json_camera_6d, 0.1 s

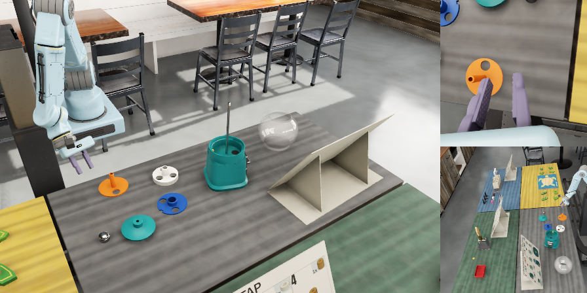R -447 75 1168, 44 89 12, -66 41 -62, 29. Base. Camera 879, 3 -81 -58
{"arm": {"position": [-0.447, 0.075, 1.168], "rotation": [0.603, -0.195, -0.774, -0.665, 0.414, -0.622], "gripper": 0.029}, "base": [0.000, 0.000, 0.000]}

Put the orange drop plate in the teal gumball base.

{"arm": {"position": [-0.447, 0.075, 1.168], "rotation": [0.603, -0.195, -0.774, -0.665, 0.414, -0.622], "gripper": 0.029}, "base": [0.000, 0.000, 0.000]}
